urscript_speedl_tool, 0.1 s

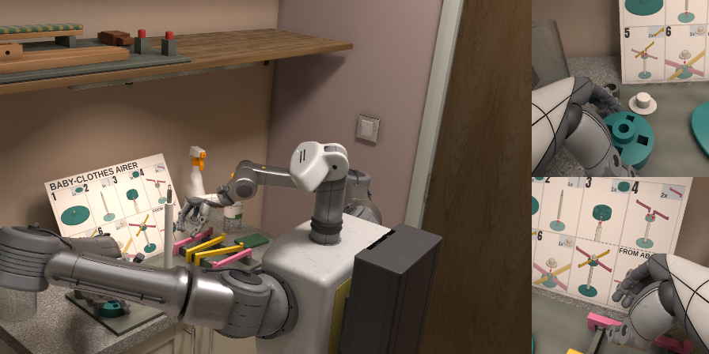R -177 835 1675, -37 87 -34, -75 -6 66, 34, tips 15 26 134, 26 75 135, 6 76 136, -11 43 72. L -329 888 1337, 23 85 48, 90 0 -43, 78, tips 11 -2 134, 26 -96 135, 7 -97 135, -11 -43 72. Base. Camera 922, 3 36 93, 100 -8 0

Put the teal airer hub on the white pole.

speedl(in_tool([0.000, 0.000, 0.000, 0.00, 0.00, 0.00]), a=5) # right
rq_move(172) # right
set_thumb([0.000, 0.000, 0.000]) # right
set_index([0.000, 0.000, 0.000]) # right
set_middle([0.000, 0.000, 0.000]) # right
set_ring([0.000, 0.000, 0.000]) # right
speedl(in_tool([0.000, 0.000, 0.000, 0.00, 0.00, 0.00]), a=5) # left
rq_move(106) # left
set_thumb([0.005, -0.091, -0.015]) # left
set_index([-0.005, 0.045, -0.004]) # left
set_middle([0.000, 0.045, -0.010]) # left
set_ring([0.000, 0.000, 0.000]) # left
set_base([0.000, 0.000, 0.00])
